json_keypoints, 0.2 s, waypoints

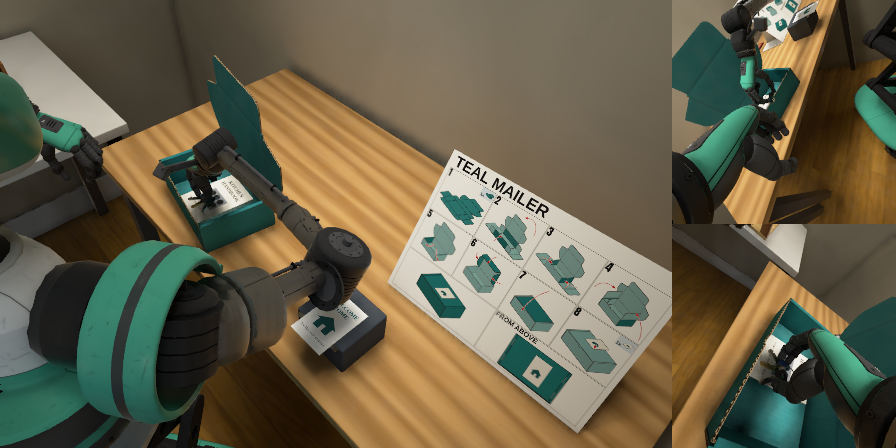R 535 -2 62, -1 -1 -100, 71 70 -2, 30, tips 16 27 123, 23 71 125, 6 72 126, -10 42 56, -22 42 51. L 466 237 137, 0 -2 -100, -14 99 -2, 37, tips 15 -21 124, 21 -73 125, 4 -73 125, -13 -73 122, -28 -75 109. Base. Camera -212 -456 848, 67 14 -73, 21 -98 0
{"right": {"points": [536.5, -1.1, 182.0, 517.2, -19.5, 62.4, 552.7, 15.4, 61.7], "thumb": [16.2, 26.5, 123.3], "index": [23.1, 70.7, 124.5], "middle": [5.6, 72.0, 126.1], "ring": [-10.1, 42.1, 56.0], "little": [-22.0, 42.1, 50.9]}, "left": {"points": [466.8, 239.4, 257.0, 462.4, 265.3, 136.4, 470.5, 208.4, 137.6], "thumb": [15.3, -20.5, 124.3], "index": [20.9, -72.9, 125.1], "middle": [4.4, -73.0, 125.1], "ring": [-12.5, -73.4, 121.9], "little": [-27.9, -75.1, 109.4]}, "base": [0.0, 0.0, 0.000]}

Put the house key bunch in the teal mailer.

{"right": {"points": [535.5, -1.3, 156.6, 521.8, -14.4, 36.9, 546.7, 10.0, 36.4], "thumb": [18.2, 49.7, 116.1], "index": [22.1, 63.7, 123.5], "middle": [5.5, 54.5, 119.9], "ring": [-10.6, 41.6, 56.7], "little": [-21.5, 41.7, 51.1]}, "left": {"points": [466.8, 239.5, 257.1, 462.4, 265.2, 136.5, 470.5, 208.5, 137.7], "thumb": [14.9, -20.2, 124.3], "index": [20.9, -73.2, 125.1], "middle": [4.4, -73.3, 125.1], "ring": [-12.6, -73.3, 121.9], "little": [-27.9, -74.9, 109.4]}}
